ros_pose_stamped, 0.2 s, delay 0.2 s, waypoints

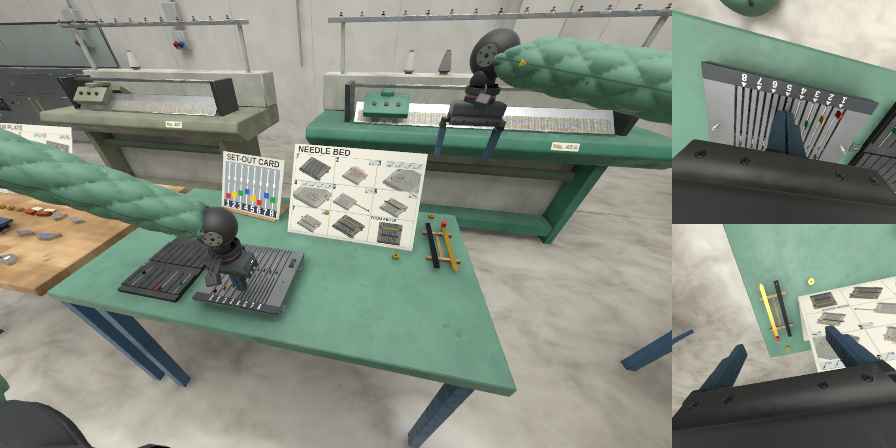R 804 -186 368, 0 0 -100, 0 100 0, 110. L 494 352 73, 4 0 -100, 0 100 0, 1. Base. Head 12 37. Camera 149 17 590, 78 16 -60, 20 -98 0
right_pose: {position: {x: 0.8043, y: -0.1861, z: 0.3677}, orientation: {x: 0.000, y: -1.000, z: 0.001, w: 0.001}}
right_gripper: {position: 0.1100}
left_pose: {position: {x: 0.4938, y: 0.3518, z: 0.0734}, orientation: {x: 0.000, y: 1.000, z: 0.002, w: 0.018}}
left_gripper: {position: 0.0008}
base: {forward: 0.0000, left: 0.0000, turn_left: 0.000}
head: {pan: 0.202, tilt: 0.639}

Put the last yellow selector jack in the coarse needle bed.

right_pose: {position: {x: 0.8031, y: -0.1839, z: 0.3690}, orientation: {x: 0.000, y: -1.000, z: 0.001, w: 0.000}}
left_pose: {position: {x: 0.4933, y: 0.3511, z: 0.0657}, orientation: {x: 0.000, y: 1.000, z: -0.002, w: 0.019}}
left_gripper: {position: 0.0000}
base: {forward: 0.0001, left: -0.0001, turn_left: -0.001}
head: {pan: 0.212, tilt: 0.640}
